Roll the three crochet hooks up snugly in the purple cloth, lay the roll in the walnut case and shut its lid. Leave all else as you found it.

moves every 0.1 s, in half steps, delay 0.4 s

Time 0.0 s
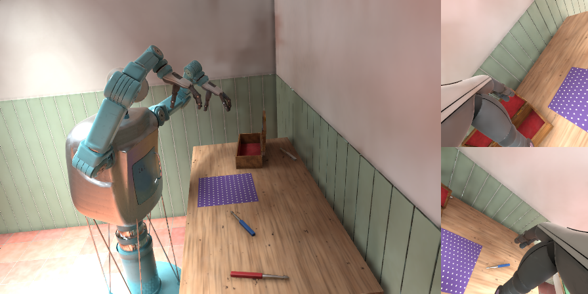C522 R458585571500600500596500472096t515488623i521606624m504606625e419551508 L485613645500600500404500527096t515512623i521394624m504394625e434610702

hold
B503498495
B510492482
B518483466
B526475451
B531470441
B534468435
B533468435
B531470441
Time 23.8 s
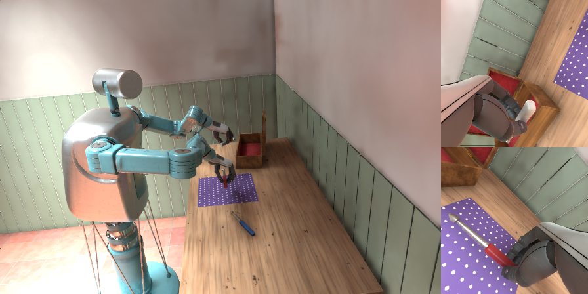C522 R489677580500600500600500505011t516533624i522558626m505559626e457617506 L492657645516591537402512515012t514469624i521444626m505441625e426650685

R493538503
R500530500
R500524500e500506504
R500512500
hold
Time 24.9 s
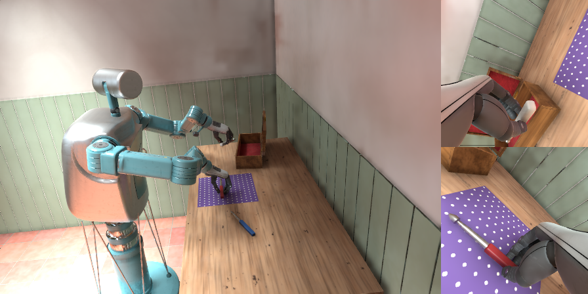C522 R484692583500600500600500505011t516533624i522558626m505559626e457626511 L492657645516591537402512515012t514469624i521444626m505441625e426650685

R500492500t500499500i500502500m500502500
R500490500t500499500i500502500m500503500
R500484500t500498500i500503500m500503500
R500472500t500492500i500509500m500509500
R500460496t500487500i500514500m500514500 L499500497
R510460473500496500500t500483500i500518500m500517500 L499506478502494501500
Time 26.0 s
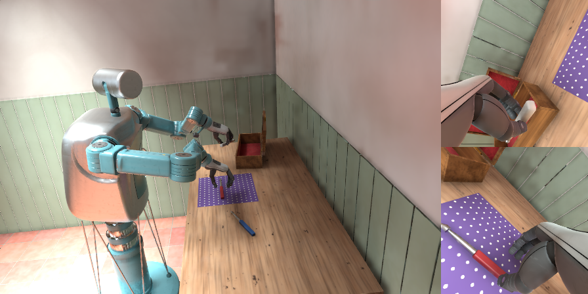C522 R486683580500600500600500507046t515516625i522577626m504577626e457622507 L491658642515591538401511512012t514469624i521444626m505441625e428650683

R528498421500486500500e463488430 L501520434506480501500t502483495i499515494m500501500e564386462
R531498413500484500500 L501526430504480500500t503482494i499516493m501502499e553412434
R535496399500484500500 L504534418504482500500t503482494e544442407
R538496389500482500500i499500499 L507540410504482500500e532468392
R538496387500480500500 L508542408504484500500e520484385
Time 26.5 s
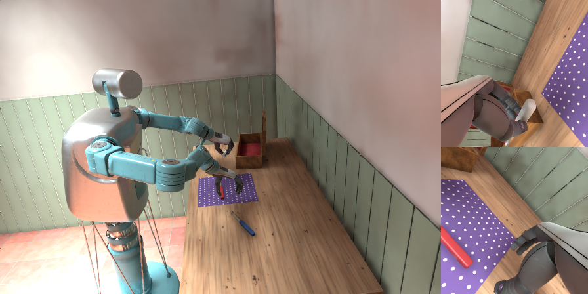C522 R493681558500600500598500520062t515508624i522585626m504586625e450617485 L492663623508589545401511496011t514469624i520444626m504441625e442639671

R537494391500482500500 L509542409503484499500e506502384
R535496399500482500500 L509544409503484499500e493518383
R530496417500484500500 L510544416503486502500
R522498438498490499500 L510542426503488502500
R511498467498494499500 L506544452503492499500
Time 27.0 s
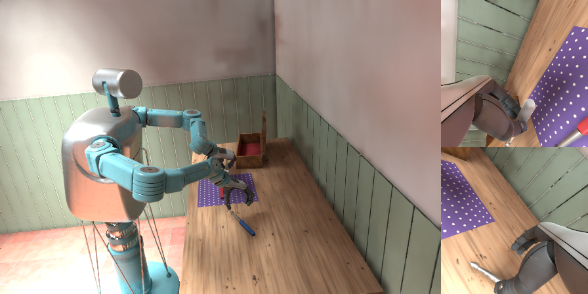C522 R503680530500600500593500536062t515508624i521585625m504586625e437613467 L493673601500586551403511480011t514469624i520444626m505441625e453625646

R503500488 L502546478
L501542494t502483495m500501500
L501532498t502488497i500513495m500500501
L500522500
R500500500 L500520500e494520501
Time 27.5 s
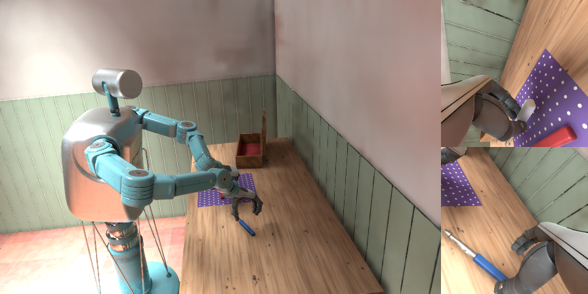C522 R508679514500600500589499545062t515508624i521585625m504586625e430612461 L495684583493584553405511470011t514469624i520444626m505441625e448630618

L500516500e494518501
Le497508501
hold
hold
hold
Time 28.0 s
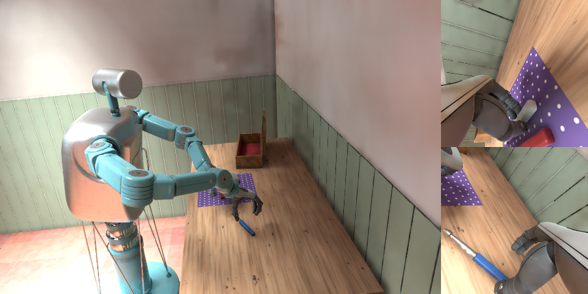C522 R508679514500600500589500545062t515508624i521585625m504586625e430612461 L495692583493585553405511470012t514470624i521444626m505441625e446636615

R498508503t500504500i500495500m500496500 Lt501491498i500508497
R495514508t500505500i500494500m500495500 L500498500t500498500i500502500
R493520515 L500496500t500501500i500499500m500499500
R491522518t500504500i500495500m500495500 L500494500t500501500i499499500m500498500
R491524518t500504500i500495500m500495500 L502494501t500502500i500498500m500497500
R492524516t500504500m500495500 L500492500t500502500i500498500m500497500
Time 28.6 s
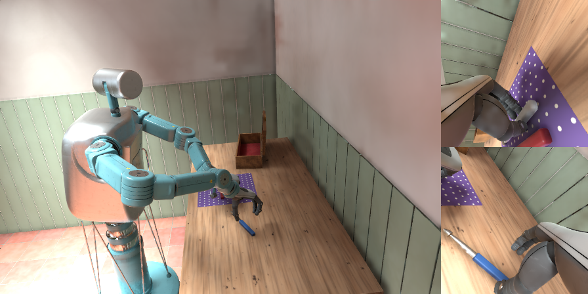C522 R508679514500600500589500545062t515509624i521585625m504586625e430613461 L495692583494585553405511470012t514470624i521444626m505441625e445637615

R495522511t500504500i500496500m500495500 L500490500t501506499i500491499m500493500
R496520507t500504500i500496500m500495500 L500486500t501506500i500489499m500492500
R497518505t500504500i500496500m500496500 L500476500t501503500
R498516503t500504500i500496500m500496500 L501464503498500499500t501500500
R499516502t500505500i501496500m500496500 L507454519493502500500
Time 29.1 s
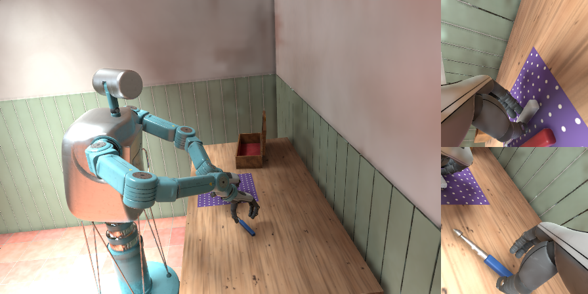C522 R506685518500600500589500545046t515516625i521576625m504577625e432615462 L495690583494585553405511470017t514472625i521442626m505438626e446636616

R500516500t500505500i501496500m500496500 L515452540487506499500
R502516501t500505500i500496500m500496500 L524456567479510499500t500499500
R500514500t500505500i500496500m500496500 L529458589472514499500
R500508500t500505500i500496500m500496500 L535456599468516499500e505480651
Rt500505500i500496500m500496500 L534456601468516499500e488478648
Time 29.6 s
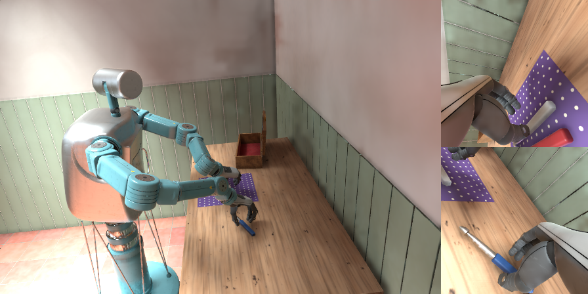C522 R505690519500600500589500545034t515521625i521570625m505570625e432617463 L495683584494586551405511470031t515476624i521431625m504431626e448633620

Rt500505500i500496500m500496500 L535458599469518500500e475482638
Rt500505500i500496500m500496500 L535460599468518502500e464486626
Rt500505500i500496500m499496500 L535462595470516503500
Rt500505500i500496500m499495500 L532464586474514505500
Rt500502499i500499500m499500500 L524474564479512503500
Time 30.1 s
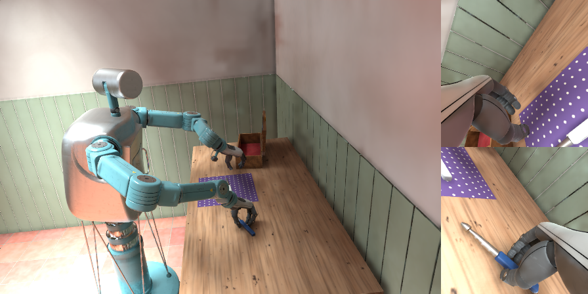C522 R506693519500600500589500545021t515529625i521564625m505564625e433618464 L503671605501596528402506481030t515476624i521431625m504431626e451628655

Rt500509497i500496498m500499499 L517482544485508502500
Rt501516495i499492497m501497498 L509490524
Rt501519493i499489496m501494497
L500500500500500500500
Ri499488496m500493497
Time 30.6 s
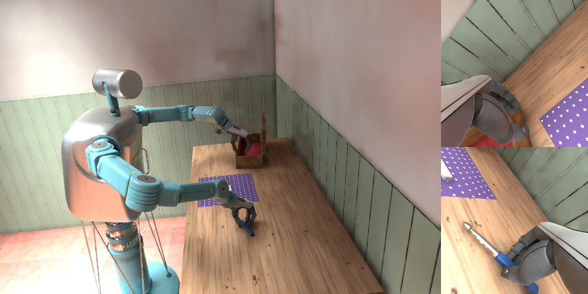C522 R505693519500600500589500545014t516532625i521560626m504560626e433619464 L512662627501600503400501494030t515476624i521431625m504431626e441625681

R500500500
hold
R500498500
R500482500
R500464500
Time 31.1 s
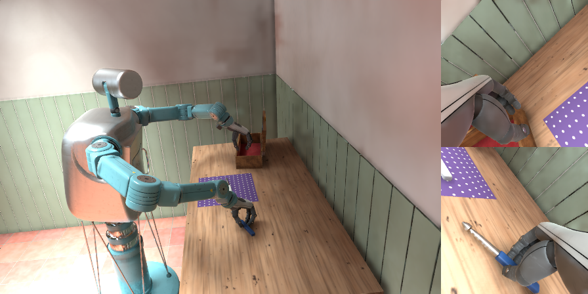C522 R506693519500600500589500545011t515535624i521561625m504561625e433619464 L513661630500600500400500496030t515476624i521431625m505431626e439625683

R499454502e496476495
R499454509e499474497
R498468537499506502500
R498484567499512502500
R497494592500516500500
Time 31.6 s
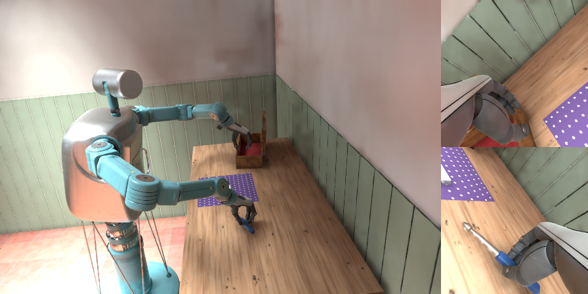C522 R505689519500600500589500545011t515534624i520560625m504560625e432617463 L513661630500600500400500496030t515476624i521431625m505431626e439625683

R495498603500518500500
R494500607500518500500e555508567
R496500608501518498500e556506577
R496498608501518498500e553508585
R496498608500520500500e549510592
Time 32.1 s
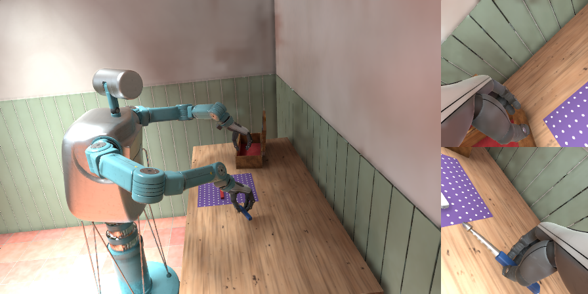C522 R505682532500600500592500538011t515534624i520560625m504560625e438614468 L513661630500600500400500496030t515476624i521431625m505431626e440625683

R496498608500520500500e542510599
R494500607500518500500e535510602
R494500607501518498500e528510607
R494502600500516500500e520510604
R495510580500512500500e509514584
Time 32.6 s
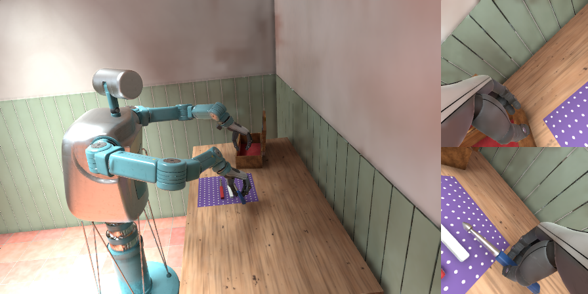C522 R504682561500600500598500522011t515534624i520560625m504560625e452617489 L513661630500600500400500496030t515476624i521431625m505431626e440625683

R498524553501508498500e502518560
R500534526501504498500
R500540507
R500536500
R498528499t500516494i500487495
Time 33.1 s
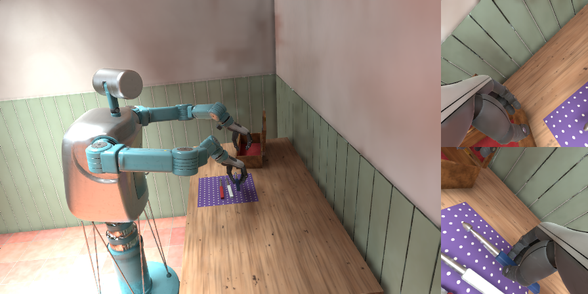C522 R502683587500600500600500507011t515534624i520560625m504560625e458620515 L513661630500600500400500496030t515476624i521431625m505431626e440625683

R498514499
hold
hold
R501498498t501513496i500492497m501495498 L502516497t500498500i500502500m500502500
R503496499500502500500t500504499i500497499m500498499 L504534493t500496499m500502499
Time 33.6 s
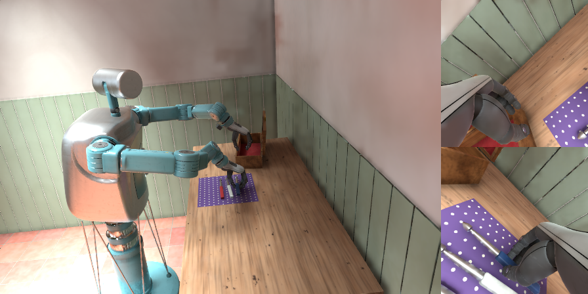C522 R502692590500600500600500505011t515534624i520560625m504560625e458625520 L513661630500600500400500496030t515476624i521431625m505431626e439625683

R502494501t500499500i500501500m500501500 L507558485t500498500m500502500
R500492500t500499500i500502500 L507576481t500495499i500503499m500502499
R500490500t500499500i500502500m500502500 L508584476t501491498i500506498m500503499e504534479
R500484500t500498500i500502500m500503500 L508582479t500501500i500500501m499500500e504530479
R500474500t500495500i500504500m500505500 L507568485i500498501
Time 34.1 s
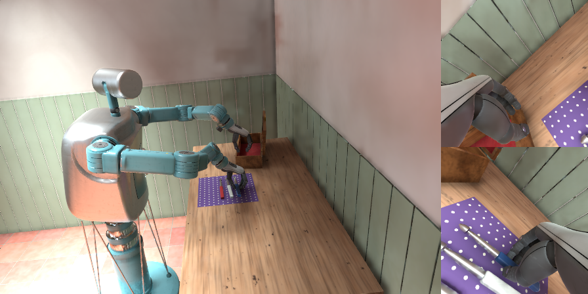C522 R502692590500600500600500504012t514533624i521560625m504561625e458625520 L513664629500600500400500496027t515474624i521432625m505432625e440626683

R502464497i500504500 L501554494m500499501
R510466485t501497500 L499542497t500503501
R521476466 L500536500
R537492441i500501500e498486454 L500528500
R550502420e495490443 L500520500
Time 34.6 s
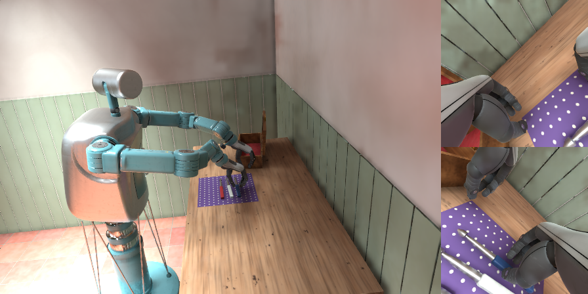C522 R502688590500600500600500504019t514530624i521563625m504564625e458623520 L515684625500600500400500496022t515471624i521434625m504433625e440635678

R553506415e493496444
R548510424 L500504500
R534520446
R519530469
R509534489
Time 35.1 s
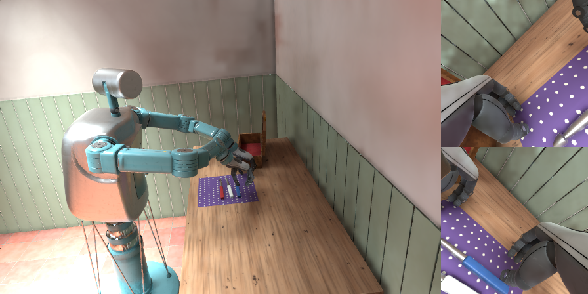C522 R510683579500600500600500504025t515527624i521566625m504567625e458620510 L515693624500600500400500496026t515474624i521433625m504433625e439639676

R504532498
R500528500
R500522500
Lt500499500
hold
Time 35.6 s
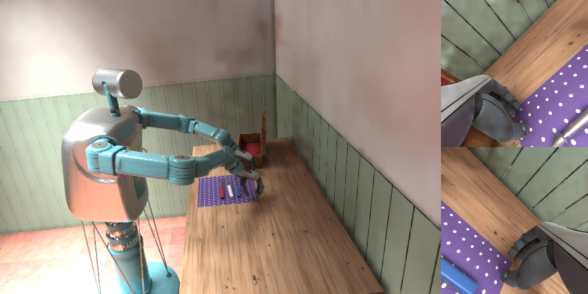C522 R518689566500600500600500504025t515527624i521567625m504567625e456622504 L515693624500600500400500496026t515474624i521433625m504433625e439639676

hold
R497504501t500504500i500497500m500495500 L498504499t500494500i500505500m500505500
R496504500 L496504500
R496504500t501504500i500497500m500495500 Li500505500m500505500
R496504500t501504500i500496500m500495500 L496504502t500494500i500505500m500505500
R496504500m500495500 L494504501i500505500m500505500
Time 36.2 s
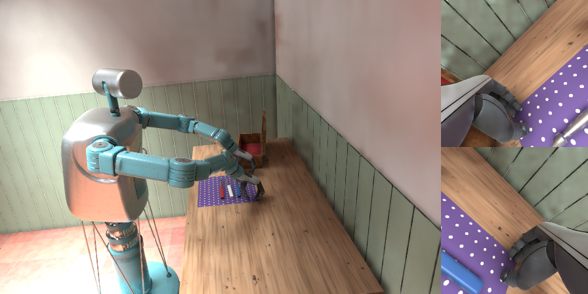C522 R518693566500600500600500504025t515527624i521567625m504567625e456625504 L515693624500600500400500496025t515473624i521433625m504433625e439639676

R496504500t500503500i500496500m500495500 Lt500494500i500505500m500505500
R496504500t500504500i500496500m500495500 L497504501t500494500i500506500m500505500
R496504500i500496500m500495500 L496504502t500494500i500506500m500505500
R496504500t500503500i500496500m500495500 L494504501t500493500i500506500m500506500
R496504500t500504500i500496500m500495500 L496504502t500492499i500506499m500506499
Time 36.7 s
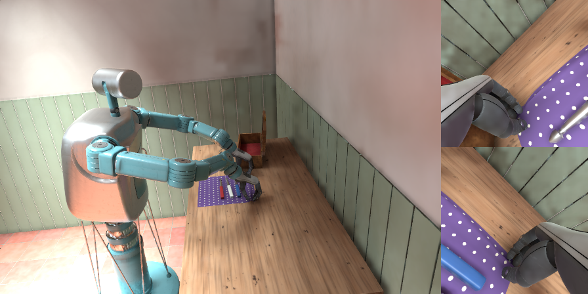C522 R516693566500600500600500504012t515533624i521561625m504559625e456625504 L513693624500600500400500496010t515466625i521441626m504442626e439639677

Ri500496500m500495500 Lt500492499i500506499m500506500
Rt500503500i500496500m500495500 L499504502t500493499i500505499m500505500
Rt500504500i500496500m500496500 Lt501495498i500503499m500501499
R500502500t500505500i500496500 Lt501490496i499507497m500502498
R494494499499500497500i500495500 L494494501502500497500t501487496i499508497m500503498
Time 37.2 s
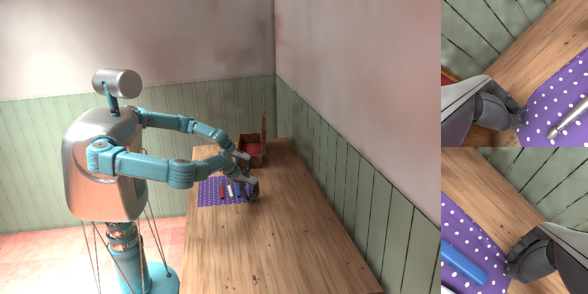C522 R515693566500600500600500504000t515538624i521555625m504551625e456625503 L512693624500600500400500496000t515460625i521449626m504450625e438639678

R488486500500500493500t501507499i500495499e498486487 L490484501501500494500
R487476499501500491500t500508499 L487476499499500490500
R488476500501500491500t501506499m501497499 L488476500499500490500
R493486500t501510497i499494498m501496498 L493486500
Rt501513495i498491497m501494497
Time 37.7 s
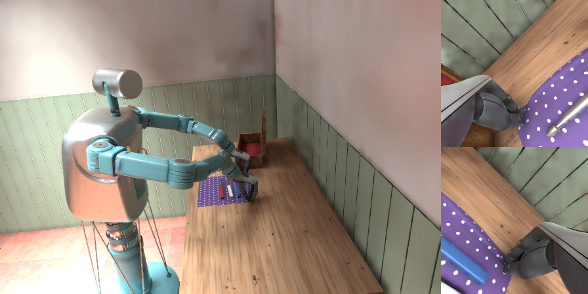C522 R514692566502600500600498504000t515539625i522551626m504549626e456625502 L512692624502600500400502496000t514459625i521452625m504452625e438639678

Lt501498499i500498500m500497500
hold
R500500500 Lm500498500
hold
hold
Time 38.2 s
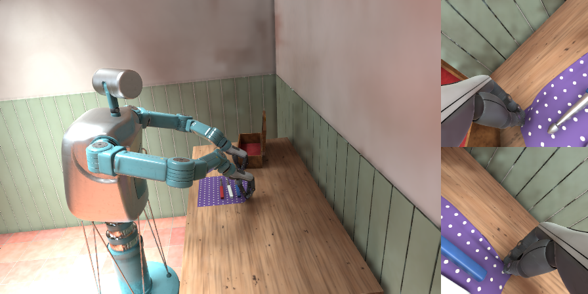C522 R512689566507600500600493504000t515539626i522550626m504549626e455623500 L510688624507600500400507496000t514459626i521452625m504452625e436639681

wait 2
Lt501496499
hold
L498500499501500498500
R488496500501500491500 L488496500502500489500t501497499
R473492497499500478500 L474492500501500479500
R460490496500500469500 L461490499502500471500
R454490498502500466500 L453492499502500466500t501496499e467518531
R449494499503500469500 L447494498500500469500e466518528
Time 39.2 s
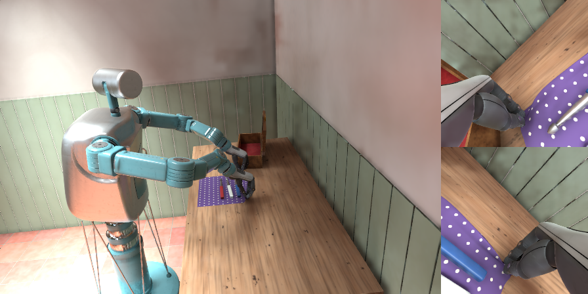C522 R512688566507600500600493504000t514539625i521550625m504548626e455623500 L510688624508600500400508496000t514460625i521451625m504450625e436639681

R444498498501500475500 L446496497500500474500e466518524
R443498497499500478500 L443500497502500478500
R443502497499500478500e494520501 L443504497501500479500
R444506498501500479500e497524505 L444504498501500479500t501497499i500498500
R443504500501500479500e496528507 L444504498501500479500
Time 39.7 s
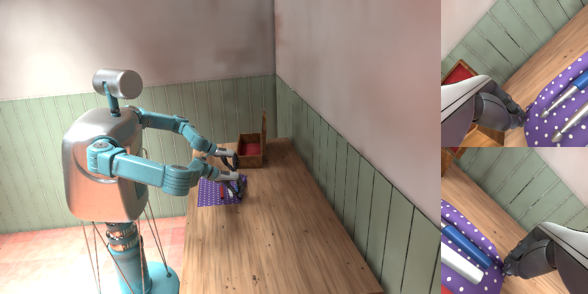C522 R502686566534594502594466504000t514539625i521550625m504548626e453627494 L499686624534594501406534496000t514460625i521451625m504450625e429643688

R449508499500500481500e495530508 L450506497500500481500
R461510499501500484500e495526511 L459510498501500484500t501496499
R477510500501500491500 L477510500501500491500
R491504499
L498502499
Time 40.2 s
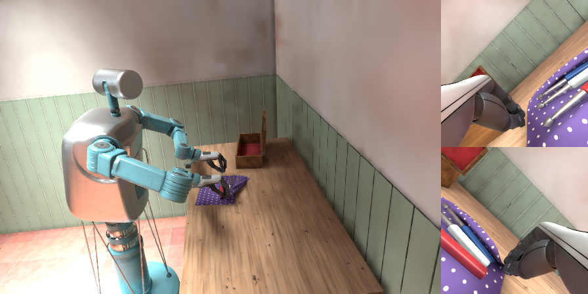C522 R487686565551586502586449504000t514539625i521550625m504548626e451633494 L485686623551586502414551497000t514460625i521451625m504450625e420649692

hold
hold
hold
hold
Li501498500
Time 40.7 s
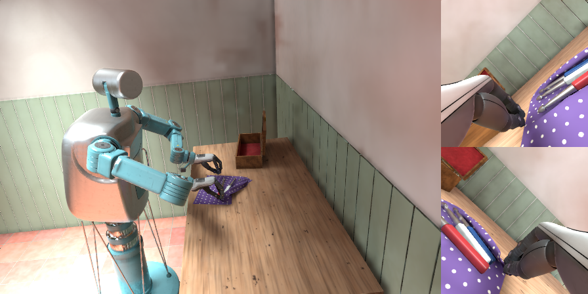C522 R483687565556583503582444503000t514539625i521550625m504548626e450637495 L481687623556583502417556497000t514460625i521451625m504450625e417652692

R503502499
Lt501497498
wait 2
Lt501495499m500501500
Lt501494499i500499500
hold
Lt501496499i500498500
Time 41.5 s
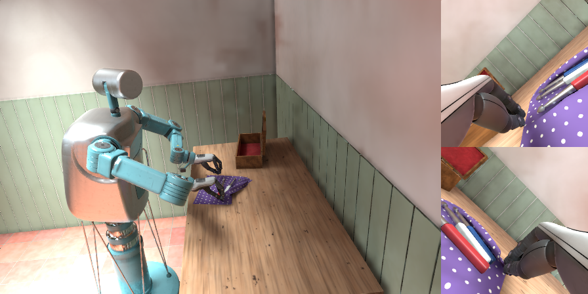C522 R483687565556583503583444503000t514539625i521550625m504548626e450637495 L481687623556583502417556497000t514460624i522451625m504450625e417652692

Lt501497499i500497501
hold
Li501498500
hold
Lt501497499
Li500498500
Li500498500
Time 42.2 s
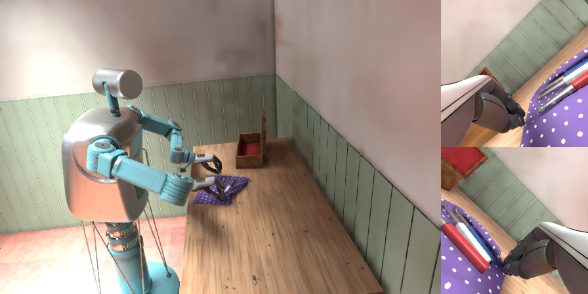C522 R483687565556583503583444503000t514539625i521550625m504548626e450637495 L481687623556583502417556497000t514460625i522450626m504450625e417652692

Li500498500
Li500498500
Li500498500
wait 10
Lt500497499
hold
hold
hold
hold
hold
hold
hold
hold
L521496497502508508500t501497499i501497501
L543492491504518519500t501502499i501492501m500495500
R500500500 L564490488508528529500t501511500i501484501m500487500
L575490481511534535500t501516500i501480501m500486500e550434498
L582490478509536539500i500483500m500487500
L581494475508536540500i499491499m500492500
